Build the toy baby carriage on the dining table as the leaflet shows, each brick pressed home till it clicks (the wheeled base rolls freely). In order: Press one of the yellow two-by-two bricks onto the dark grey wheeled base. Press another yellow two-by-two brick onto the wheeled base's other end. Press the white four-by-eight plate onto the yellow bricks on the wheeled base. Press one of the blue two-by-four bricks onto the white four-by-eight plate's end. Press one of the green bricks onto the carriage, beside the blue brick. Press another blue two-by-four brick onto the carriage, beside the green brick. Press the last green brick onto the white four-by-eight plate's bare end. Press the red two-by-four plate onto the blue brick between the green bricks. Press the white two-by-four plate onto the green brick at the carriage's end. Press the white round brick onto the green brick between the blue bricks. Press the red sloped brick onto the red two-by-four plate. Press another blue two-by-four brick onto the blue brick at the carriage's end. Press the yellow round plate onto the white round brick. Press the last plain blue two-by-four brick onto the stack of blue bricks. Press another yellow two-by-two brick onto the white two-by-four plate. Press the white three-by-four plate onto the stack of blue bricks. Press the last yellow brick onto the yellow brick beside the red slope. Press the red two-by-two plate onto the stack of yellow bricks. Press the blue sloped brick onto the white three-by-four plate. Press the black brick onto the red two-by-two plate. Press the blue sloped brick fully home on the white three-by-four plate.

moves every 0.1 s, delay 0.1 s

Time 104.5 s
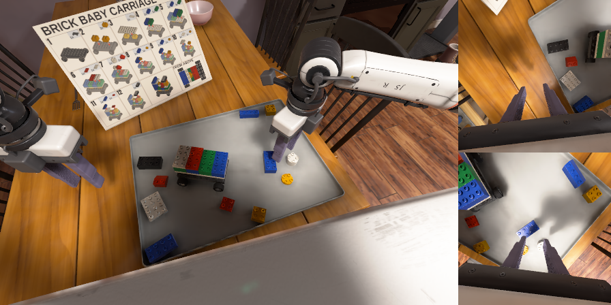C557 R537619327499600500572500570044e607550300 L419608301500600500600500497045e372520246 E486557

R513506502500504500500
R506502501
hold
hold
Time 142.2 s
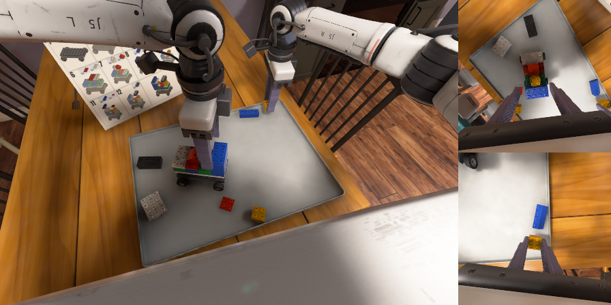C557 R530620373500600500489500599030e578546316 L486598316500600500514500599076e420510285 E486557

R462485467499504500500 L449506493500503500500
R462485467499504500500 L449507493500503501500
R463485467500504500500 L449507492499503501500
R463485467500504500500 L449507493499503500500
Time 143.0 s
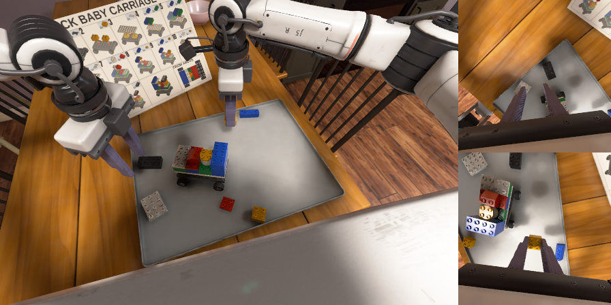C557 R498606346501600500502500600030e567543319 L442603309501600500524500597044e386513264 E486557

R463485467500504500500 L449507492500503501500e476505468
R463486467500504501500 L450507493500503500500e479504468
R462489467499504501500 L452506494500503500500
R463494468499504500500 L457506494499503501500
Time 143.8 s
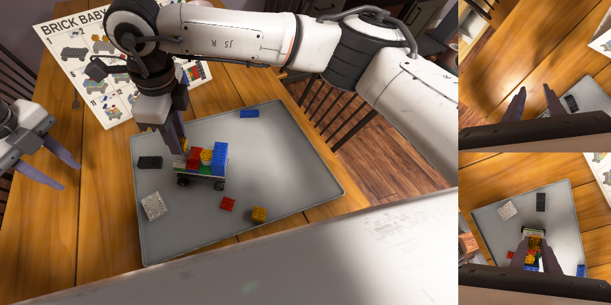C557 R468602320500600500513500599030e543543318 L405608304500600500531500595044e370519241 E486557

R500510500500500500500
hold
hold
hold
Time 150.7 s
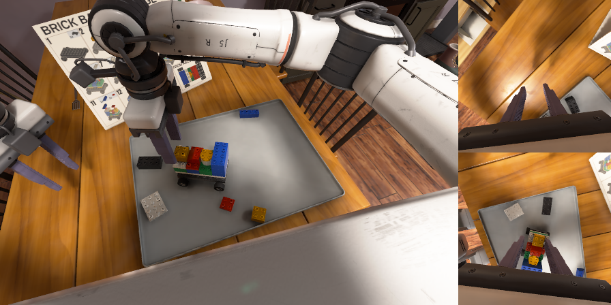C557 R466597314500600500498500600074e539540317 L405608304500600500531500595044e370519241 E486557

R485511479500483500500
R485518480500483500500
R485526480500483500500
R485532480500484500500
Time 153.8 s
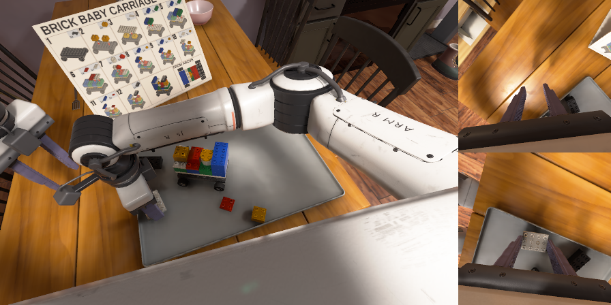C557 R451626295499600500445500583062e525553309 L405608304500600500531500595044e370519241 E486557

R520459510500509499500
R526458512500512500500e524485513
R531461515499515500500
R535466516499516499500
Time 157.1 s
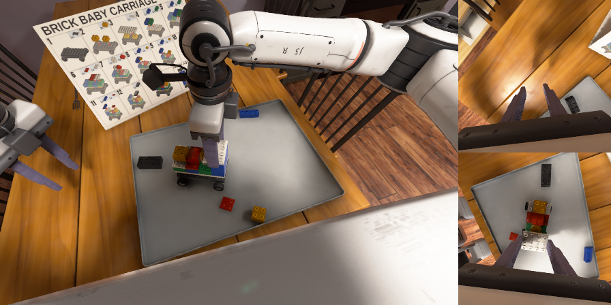C557 R491601317500600501513499599062e566543319 L405608304500600500531500595044e370519242 E486557

R501507499
R501502500
R501501500500500500500
hold
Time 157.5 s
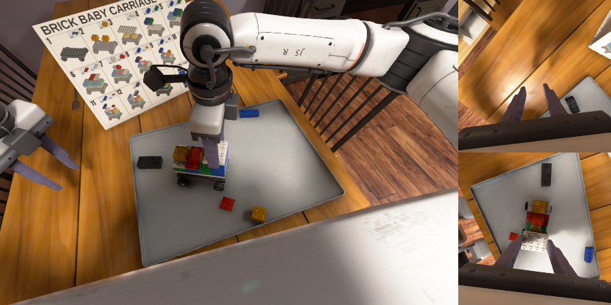C557 R491601317500600500513500599062e566543319 L405608304500600500531500595044e370519241 E486557

hold
hold
R500501500500500500514
hold
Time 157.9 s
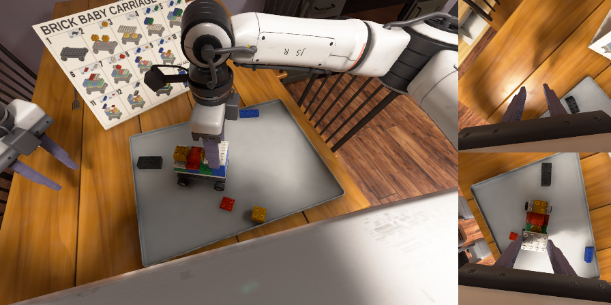C557 R492601317500600500513500599062e566543319 L405607304500600500531500595044e370518241 E486557

hold
hold
hold
hold
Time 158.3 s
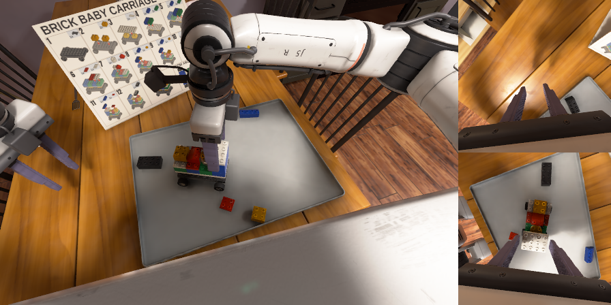C557 R492601317500600500513500599076e566543319 L405607304500600500531500595044e370518241 E486557

R500499500
R500492499
R503485496
R514485484500502500500
R525492473500504500500
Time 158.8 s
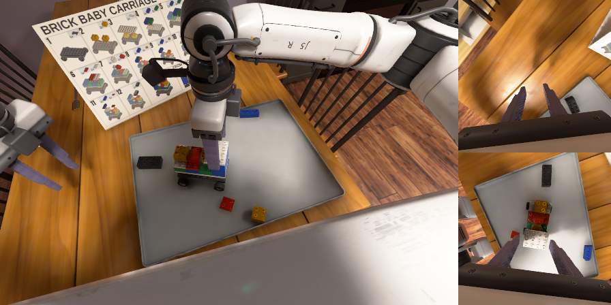C557 R493597315500600500514500599076e567542319 L405607304500600500531500595044e370519241 E486557

R530507468500504500500
R530523467499504500468
R527534469499504499500
R525539472499503499500
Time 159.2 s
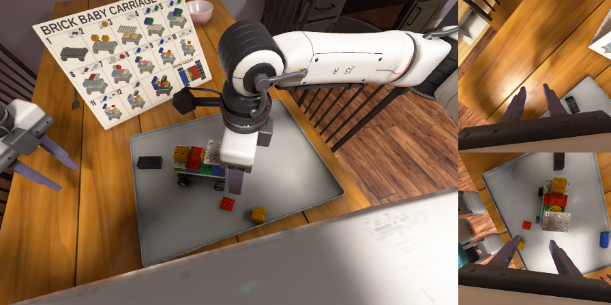C557 R507605300500600500520500598076e580546316 L405607304500600500531500595044e370519241 E486557

R523538474500503500500
R522535476500503500500
R516527482
R510517489499501500500
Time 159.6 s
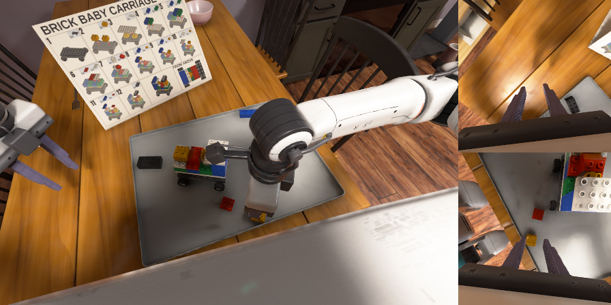C557 R515618290500600500524500597044e586553312 L405607304500600500531500595044e370519241 E486557

R505508495
R502503498
hold
hold
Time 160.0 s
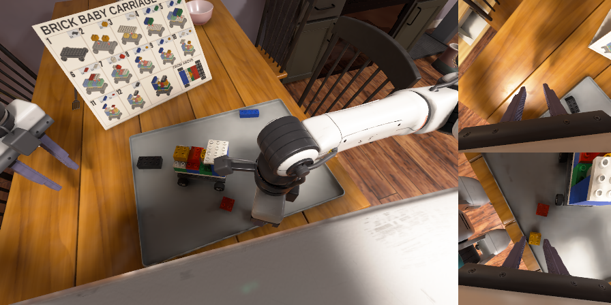C557 R517622288500600500525500597044e589556310 L405607304500600500531500595044e370519241 E486557

R500505501
R500510501
R500512500
R500511500
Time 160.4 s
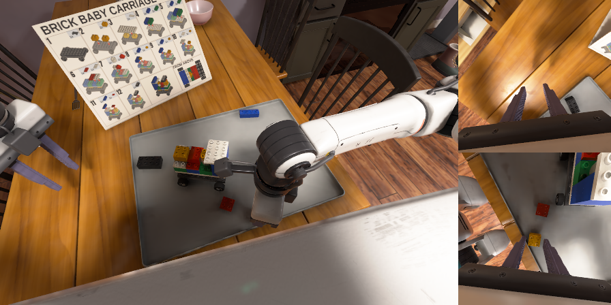C557 R517624289500600500525500597044e589557309 L405607304500600500531500595044e370518241 E486557

R500506500501500500500
R500502500
hold
R500500500500500500460
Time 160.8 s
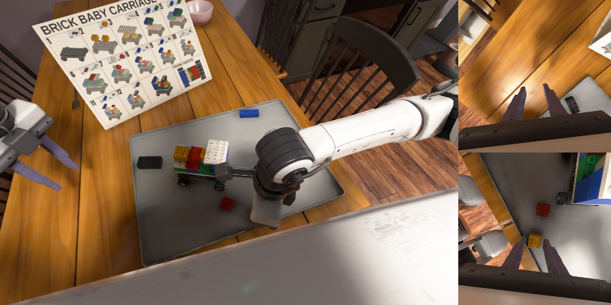C557 R517627289500600500525500597044e589558309 L405607304500600500531500595044e370519241 E486557

R500500500500500500460
R500500500500500500460
hold
R500500500500500500462
hold
R500499500 L501500499
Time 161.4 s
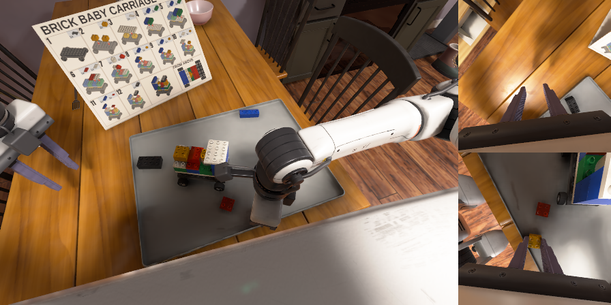C557 R517627289500600500525500597030e589558309 L405607304500600500531500595044e370519241 E486557

R500492500 L507500495
R498482501 L515500490
R494471505 L526500482
R487464509 L536500475
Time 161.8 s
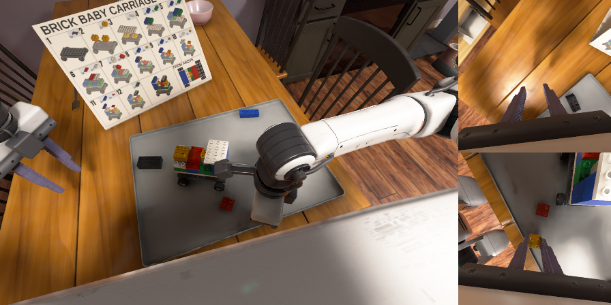C557 R517623289500600501525500597030e589557309 L408608302500600500531500595044e370518241 E486557

R479460514500498500500 L542500471
R474459518 L544500470e506493511
R472459520500498500500 L543500470e508492515
R470461521500497500500e471468513 L540500472e509493517
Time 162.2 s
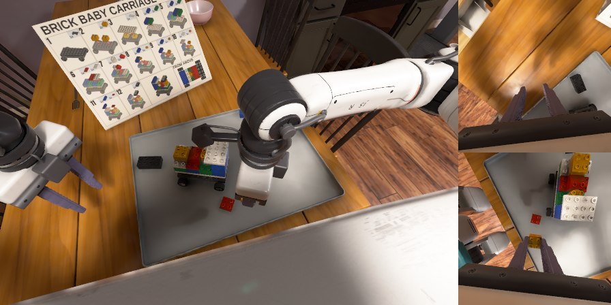C557 R509606294500600501523500597030e580549315 L425608290499600500531500595044e371517244 E486557

R466469523500497500500e471465511 L531500479
R463479526500497500500 L520500486
R459490529500497500500 L509500493
R457498531500497501500 L503500498
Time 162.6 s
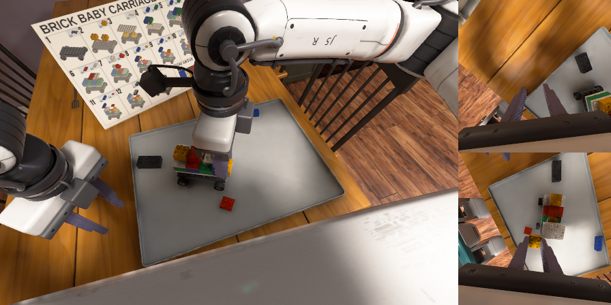C557 R494592305501600500519500598030e566536320 L439607281499600500531500595044e375514250 E486557

R459507529501497501500
R465514526
R476517518501498501500
R488517509
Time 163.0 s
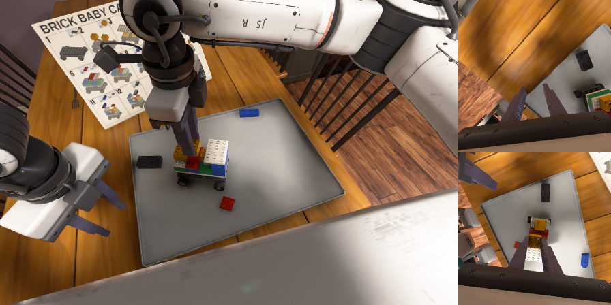C557 R477593317501600499515501599030e551535320 L439607280500600500531500595044e375514250 E486557

R496511504
hold
R500501500
hold
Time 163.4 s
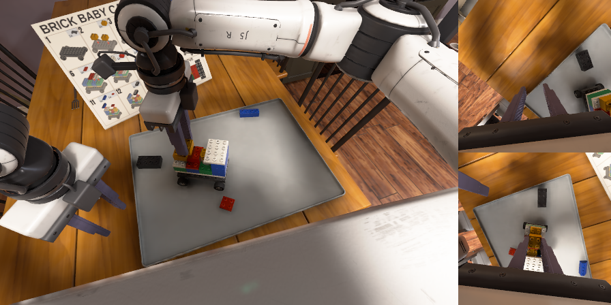C557 R473598319500600500514500599030e548537319 L439607280500600500531500595044e375514250 E486557

hold
hold
R496501501
R492501501
R491502501
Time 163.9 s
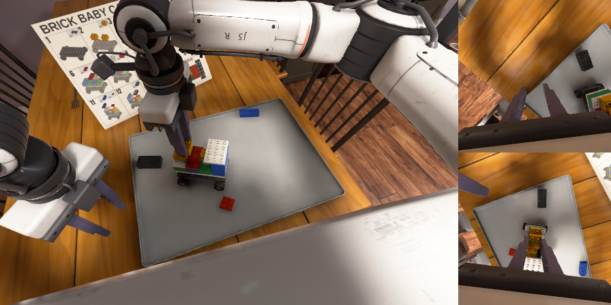C557 R472598319500600500514500599030e548538319 L439607280500600500531500595044e375514250 E486557

R493502501501500500500
hold
R498501500
R499501500
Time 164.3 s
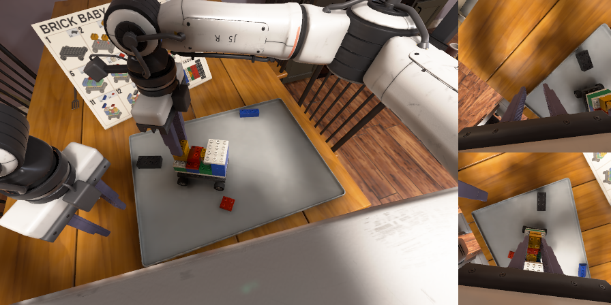C557 R470599320500600500514500599030e545538319 L439607280500600500531500595044e375514250 E486557

R500503500
R500503500
R500504500
R500505500
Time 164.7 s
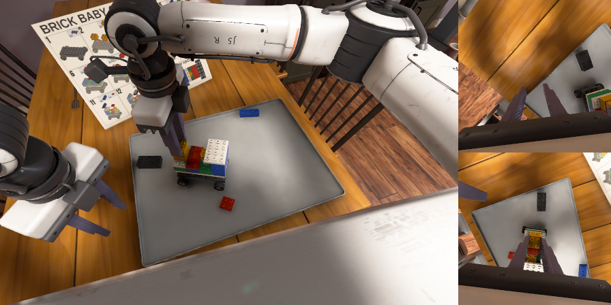C557 R470600320500600501514500599030e545538319 L439607280500600500531500595044e375514250 E486557

R501507500
R502509500499500499500
R501509500
R501507500
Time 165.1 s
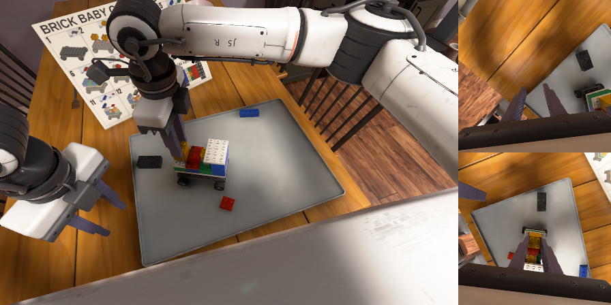C557 R470600320500600500514500599030e545539319 L439607280500600500531500595044e375514251 E486557

hold
R501505500
R500502500
R500501500500500500500
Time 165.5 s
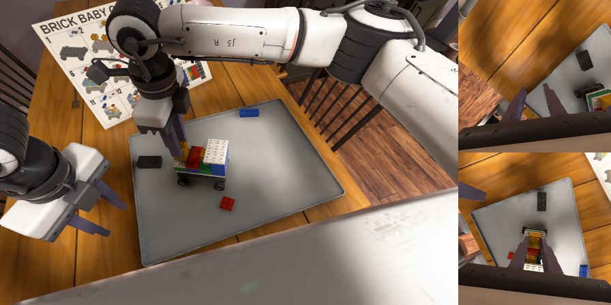C557 R470600320500600500514500599030e544539319 L439607280500600500531500595044e375514250 E486557

hold
hold
hold
hold
R500501500500500500514
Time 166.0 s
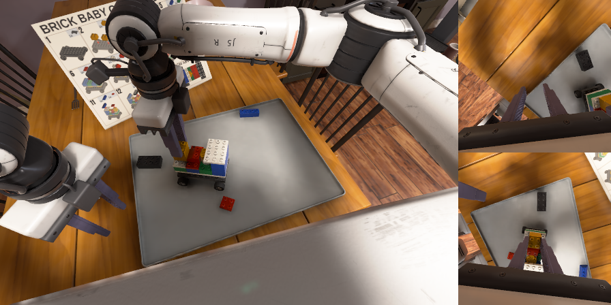C557 R470601320500600500514500599030e545539319 L439607280500600500531500595044e375514250 E486557

hold
hold
hold
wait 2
R501496500500500500532
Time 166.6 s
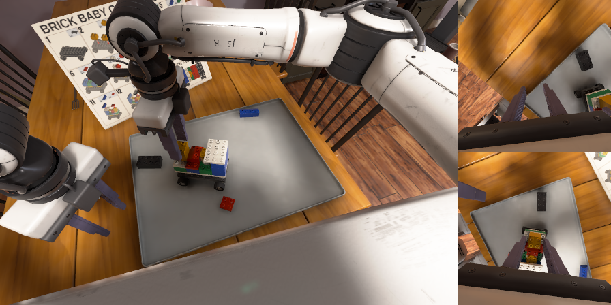C557 R470601320500600500514500599044e545539319 L439607280500600500531500595044e375514250 E486557

R501488501500499500500
R505484506500495500500
R511486513500488500500
R515491518500484500500 L504500501
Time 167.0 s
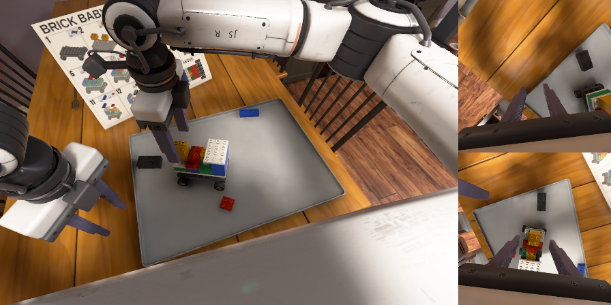C557 R471597321500600500510500599076e545537319 L439607280500600500531500595044e375514250 E486557

R516496520500482500500 L512500504
R516499520500482500500 L525499507
R516500520500482500500 L538499511
R517501520500482500500 L546499513e537494543
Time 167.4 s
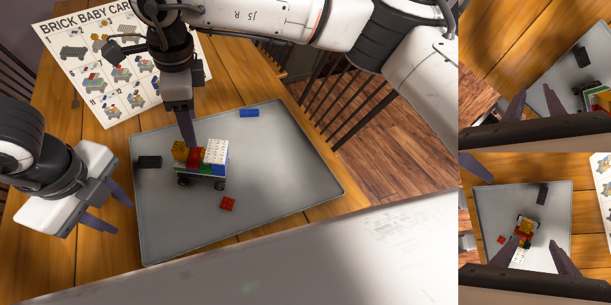C557 R477594329500600500484500599076e552535320 L445607282500600500531500595044e379513256 E486557

R517501520500481500500 L551498513e542494542
R516502520500481500500 L553498514e545497538
R516505520500482500500 L554498514
R517508520501482500500 L554498515
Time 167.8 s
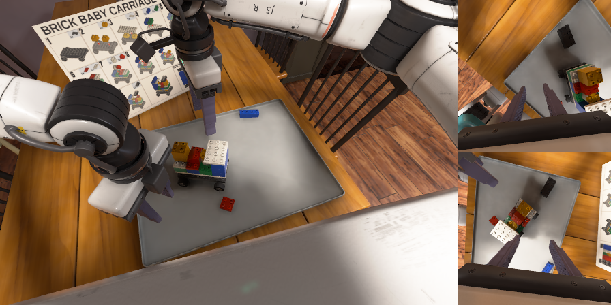C557 R485595338500600500457500590076e557535320 L466607287499600499531501595044e398512275 E486557

R517510519501481500500 L553498514
R517513519500482499500 L549501514
R516515520500482500500 L544507512
R516515520500482500500 L531518509
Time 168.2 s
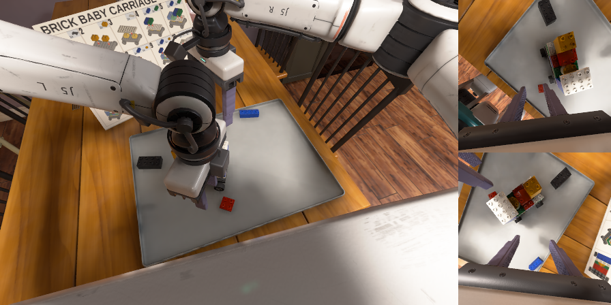C557 R492600346500600500434500575076e562537320 L489606294499600499531501595044e419514286 E486557

R516515520501481500500 L514530504
R516515520501481500500 L502533501
R517515520500482500500 L499527500
R516515520500482500500 L499517501
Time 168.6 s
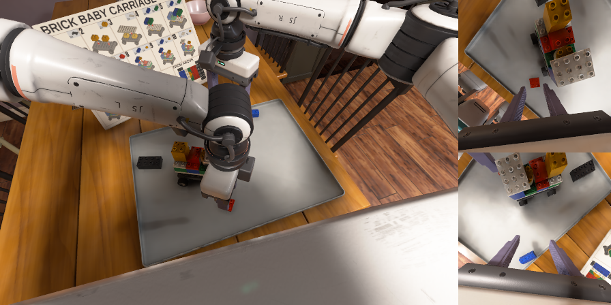C557 R500607356500600500414500551076e566540319 L498618296500600499531501595044e429523290 E486557

R516515519500481500500 L500508501
R516515520501481500500 L500502500
R517515520501482500500
R517515520501482499500
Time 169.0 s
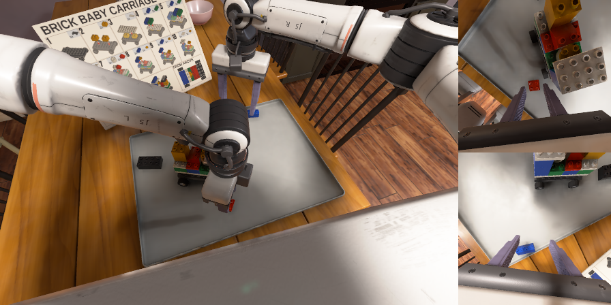C557 R506613363500600500404500529076e567541319 L498622296500600500531500595044e429524290 E486557

R516515520500482499500
R514514518500483500500
R512511515501486500500
R508507510501491500500
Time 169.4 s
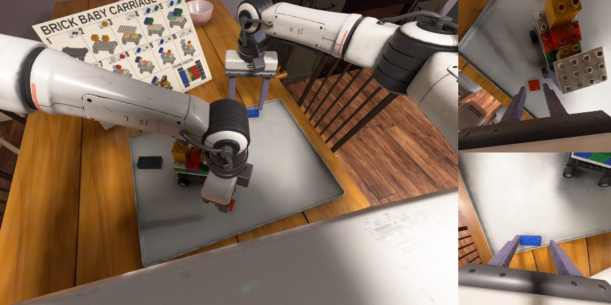C557 R513619372500600500400500503076e566544319 L498622296500600500531500595044e429524290 E486557

R503503504500496500500
hold
hold
hold
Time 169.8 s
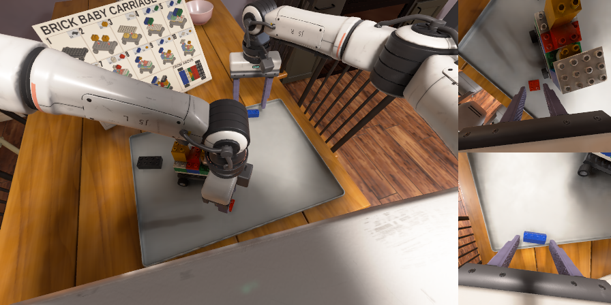C557 R515621374500600500400500494076e565545319 L498621296500600500531500595044e429524290 E486557

L500508500
L500516499
L500519499
L500518500
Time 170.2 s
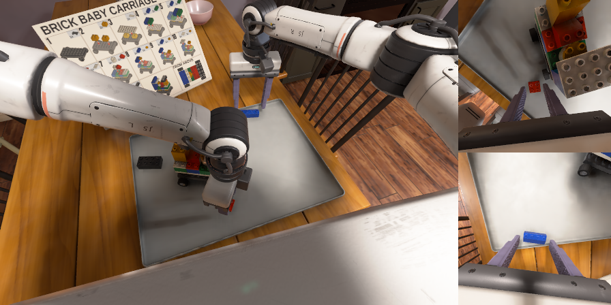C557 R515621374500600500400500494076e565544319 L498626296500600500531500595044e430526290 E486557

L500511501
hold
L500500500
L500500499501500500460
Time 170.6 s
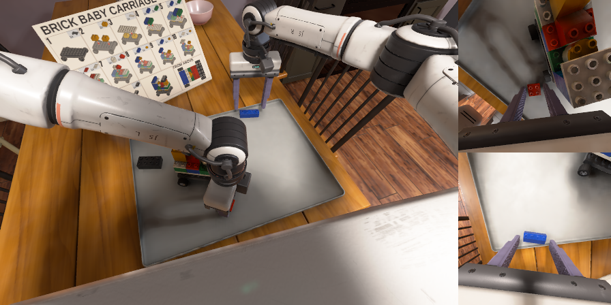C557 R515621374500600500400500494076e565544319 L498630296500600500531500595044e430529290 E486557

L500500500501500500460
L500499500500500500460
hold
L500500500
